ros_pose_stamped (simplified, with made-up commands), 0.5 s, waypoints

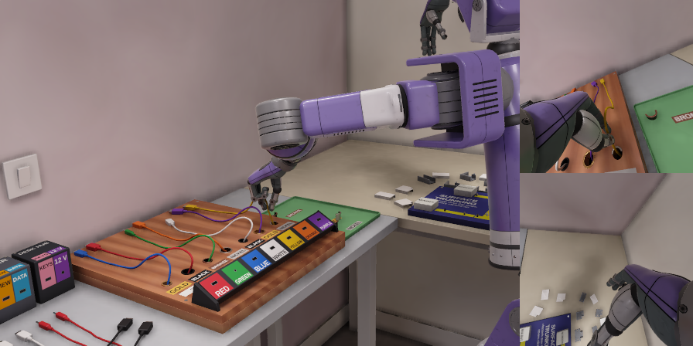R 562 -368 436, -44 18 -88, 83 -29 -47, 96, tips 15 -12 123, 21 106 124, 4 106 125, -13 107 122. L 521 291 86, 5 -8 -100, -82 -57 0, 0, tips 15 -38 124, 16 -56 125, 7 -44 69, -10 -41 61. Base. Camera -763 1141 645, 80 -52 -29, -55 -83 -5
right_pose: {position: {x: 0.5616, y: -0.3682, z: 0.4365}, orientation: {x: -0.793, y: -0.557, z: 0.132, w: 0.206}}
right_gripper: {position: 0.0960}
right_thumb: {thumb_x: 0.0150, thumb_y: -0.0121, thumb_z: 0.1230}
right_index: {index_x: 0.0211, index_y: 0.1057, index_z: 0.1242}
right_middle: {middle_x: 0.0040, middle_y: 0.1063, middle_z: 0.1253}
right_ring: {ring_x: -0.0125, ring_y: 0.1067, ring_z: 0.1216}
left_pose: {position: {x: 0.5208, y: 0.2914, z: 0.0857}, orientation: {x: 0.886, y: -0.461, z: 0.039, w: 0.023}}
left_gripper: {position: 0.0000}
left_thumb: {thumb_x: 0.0150, thumb_y: -0.0377, thumb_z: 0.1244}
left_index: {index_x: 0.0162, index_y: -0.0556, index_z: 0.1254}
left_middle: {middle_x: 0.0066, middle_y: -0.0442, middle_z: 0.0685}
left_ring: {ring_x: -0.0100, ring_y: -0.0406, ring_z: 0.0611}
base: {forward: 0.0000, left: 0.0000, turn_left: 0.000}

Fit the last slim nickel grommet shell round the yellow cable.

right_thumb: {thumb_x: 0.0149, thumb_y: -0.0120, thumb_z: 0.1231}
left_pose: {position: {x: 0.5212, y: 0.2914, z: 0.0892}, orientation: {x: 0.886, y: -0.461, z: 0.039, w: 0.023}}
left_gripper: {position: 0.0050}
left_thumb: {thumb_x: 0.0151, thumb_y: -0.0319, thumb_z: 0.1243}
left_index: {index_x: 0.0152, index_y: -0.0614, index_z: 0.1254}
left_middle: {middle_x: 0.0066, middle_y: -0.0435, middle_z: 0.0740}
left_ring: {ring_x: -0.0100, ring_y: -0.0401, ring_z: 0.0658}
base: {forward: 0.0002, left: 0.0001, turn_left: 0.000}
